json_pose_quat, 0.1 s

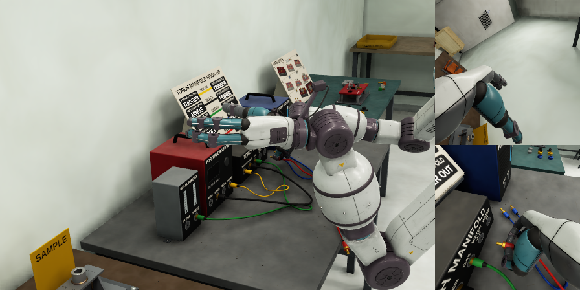R 647 -601 38, 48 18 -86, -29 -90 -34, 2, tips 24 41 133, 28 71 135, 9 56 78. L 693 376 547, 95 -31 10, -31 -95 -2, 119, tips 21 14 152, 30 -130 154, 6 -130 154. Base. Camera 466 1378 881, 20 -91 -36, -98 -20 -4
{"right": {"position": [0.647, -0.601, 0.038], "rotation": [0.137, -0.947, 0.183, -0.225], "gripper": 0.002, "thumb": [0.024, 0.041, 0.133], "index": [0.028, 0.071, 0.135], "middle": [0.009, 0.056, 0.078]}, "left": {"position": [0.693, 0.376, 0.547], "rotation": [0.110, 0.663, -0.112, 0.732], "gripper": 0.119, "thumb": [0.021, 0.014, 0.152], "index": [0.030, -0.130, 0.154], "middle": [0.006, -0.130, 0.154]}, "base": [0.000, 0.000, 0.000]}

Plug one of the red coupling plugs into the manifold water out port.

{"right": {"position": [0.657, -0.605, 0.037], "rotation": [0.140, -0.947, 0.190, -0.218], "gripper": 0.000, "thumb": [0.025, 0.049, 0.131], "index": [0.029, 0.064, 0.131]}, "left": {"thumb": [0.021, 0.013, 0.152]}}
